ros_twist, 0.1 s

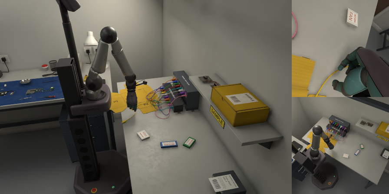R 320 -28 907, 1 25 -97, -7 -96 -25, 14, tips 15 27 124, 15 68 125, 6 43 74, -10 40 66, -21 39 59. Base. Camera 205 -1341 1819, 13 84 -53, 98 -17 -4

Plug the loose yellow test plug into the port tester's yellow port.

twist: {linear: {x: -0.015, y: -0.024, z: 0.012}, angular: {x: -0.17, y: -0.18, z: -0.67}}
gripper: {position: 0.014}
thumb: {thumb_x: 0.000, thumb_y: 0.000, thumb_z: 0.000}
index: {index_x: 0.000, index_y: 0.000, index_z: 0.000}
middle: {middle_x: 0.000, middle_y: 0.000, middle_z: 0.000}
ring: {ring_x: 0.000, ring_y: 0.000, ring_z: 0.000}
little: {little_x: 0.000, little_y: 0.000, little_z: 0.000}
cmd_vel: {linear: {x: 0.000, y: 0.000}, angular: {z: 0.00}}
